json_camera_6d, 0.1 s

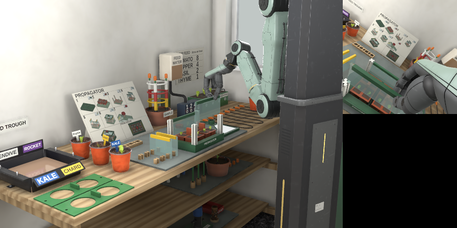R 198 -85 2087, -3 98 22, -79 -16 60, 5, tips 19 44 148, 30 68 150, 8 68 149, -14 51 67. Camera 684, -1 -97 -25
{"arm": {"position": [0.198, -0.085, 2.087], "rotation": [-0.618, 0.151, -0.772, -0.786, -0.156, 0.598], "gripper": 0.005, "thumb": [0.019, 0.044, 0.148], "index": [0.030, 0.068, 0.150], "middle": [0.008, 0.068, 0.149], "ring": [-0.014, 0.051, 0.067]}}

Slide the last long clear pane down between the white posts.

{"arm": {"position": [0.198, -0.084, 2.087], "rotation": [-0.618, 0.158, -0.771, -0.786, -0.162, 0.597], "gripper": 0.000, "thumb": [0.021, 0.060, 0.142], "index": [0.029, 0.060, 0.147], "middle": [0.007, 0.061, 0.146], "ring": [-0.014, 0.051, 0.067]}}
